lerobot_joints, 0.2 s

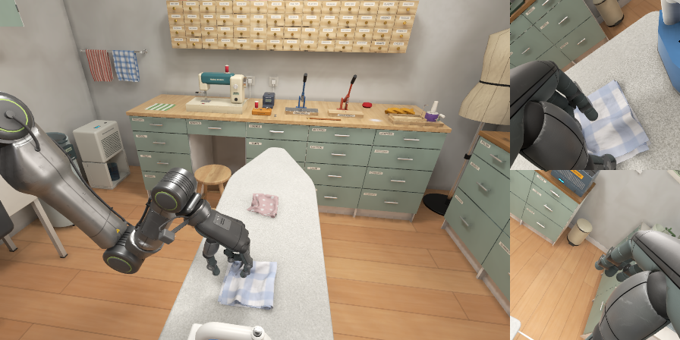R joints 121 7 35 13 -115 27, 709 44 1567, 0 0 -100, 100 0 0, 114, tips 18 -13 147, 25 124 148, 5 125 149, -15 125 145, -33 123 122. L joints 21 9 129 4 -112 12, 571 257 945, 0 0 -100, -100 -5 0, 30, tips 18 -22 148, 18 -89 149, 8 -51 88, -12 -48 78, -26 -46 70. Torso joints 772. Camera 686 -169 1469, -11 87 -48, 99 14 1
{"right_j1.pos": 121.0, "right_j2.pos": 6.5, "right_j3.pos": 35.4, "right_j4.pos": 13.3, "right_j5.pos": -115.0, "right_j6.pos": 27.0, "right_grip.pos": 100, "right_thumb_x.pos": 17.7, "right_thumb_y.pos": -12.7, "right_thumb_z.pos": 147.0, "right_index_x.pos": 25.1, "right_index_y.pos": 124.1, "right_index_z.pos": 148.4, "right_middle_x.pos": 4.7, "right_middle_y.pos": 124.6, "right_middle_z.pos": 149.1, "right_ring_x.pos": -14.9, "right_ring_y.pos": 125.1, "right_ring_z.pos": 144.7, "right_little_x.pos": -33.4, "right_little_y.pos": 122.9, "right_little_z.pos": 122.4, "left_j1.pos": 20.7, "left_j2.pos": 8.8, "left_j3.pos": 128.7, "left_j4.pos": 4.1, "left_j5.pos": -111.8, "left_j6.pos": 11.8, "left_grip.pos": 26, "left_thumb_x.pos": 17.6, "left_thumb_y.pos": -22.5, "left_thumb_z.pos": 148.0, "left_index_x.pos": 17.7, "left_index_y.pos": -89.5, "left_index_z.pos": 149.0, "left_middle_x.pos": 7.6, "left_middle_y.pos": -51.3, "left_middle_z.pos": 88.0, "left_ring_x.pos": -11.6, "left_ring_y.pos": -48.1, "left_ring_z.pos": 78.0, "left_little_x.pos": -25.5, "left_little_y.pos": -46.5, "left_little_z.pos": 70.3, "t1.pos": 771.6}

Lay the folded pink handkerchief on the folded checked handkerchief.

{"right_j1.pos": 121.0, "right_j2.pos": 6.6, "right_j3.pos": 35.5, "right_j4.pos": 13.3, "right_j5.pos": -115.0, "right_j6.pos": 27.0, "right_grip.pos": 100, "right_thumb_x.pos": 17.7, "right_thumb_y.pos": -12.6, "right_thumb_z.pos": 147.0, "right_index_x.pos": 25.1, "right_index_y.pos": 124.1, "right_index_z.pos": 148.4, "right_middle_x.pos": 4.7, "right_middle_y.pos": 124.6, "right_middle_z.pos": 149.1, "right_ring_x.pos": -14.9, "right_ring_y.pos": 125.1, "right_ring_z.pos": 144.7, "right_little_x.pos": -33.4, "right_little_y.pos": 122.9, "right_little_z.pos": 122.4, "left_j1.pos": 20.7, "left_j2.pos": 11.2, "left_j3.pos": 130.1, "left_j4.pos": 5.5, "left_j5.pos": -113.1, "left_j6.pos": 14.8, "left_grip.pos": 29, "left_thumb_x.pos": 17.7, "left_thumb_y.pos": -21.6, "left_thumb_z.pos": 147.9, "left_index_x.pos": 17.7, "left_index_y.pos": -90.6, "left_index_z.pos": 148.9, "left_middle_x.pos": 7.6, "left_middle_y.pos": -51.5, "left_middle_z.pos": 87.9, "left_ring_x.pos": -11.6, "left_ring_y.pos": -48.2, "left_ring_z.pos": 77.4, "left_little_x.pos": -25.2, "left_little_y.pos": -46.5, "left_little_z.pos": 70.4, "t1.pos": 771.6}
